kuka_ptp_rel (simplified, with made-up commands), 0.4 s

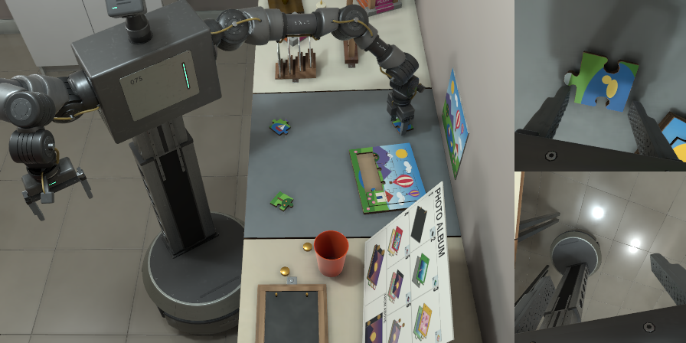R joints -18 141 38 114 -75 46 146, 414 -366 1418, 0 0 -100, 0 -100 0, 110. L joints 51 77 -99 54 -46 17 -24, 294 760 914, 0 0 -100, 99 -17 0, 68. Torso joints 933. Base. Camera 1416 -296 2557, -57 25 -78, 49 87 -8

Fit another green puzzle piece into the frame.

R: PTP_REL {A1 -0.07, A2 0.06, A3 0.01, A4 -0.07, A5 0.02, A6 0.00, A7 -0.01}
L: PTP_REL {A1 0.01, A2 -0.18, A3 -0.06, A4 -0.33, A5 -0.08, A6 0.19, A7 -0.12}
L: GRIP(51.5)
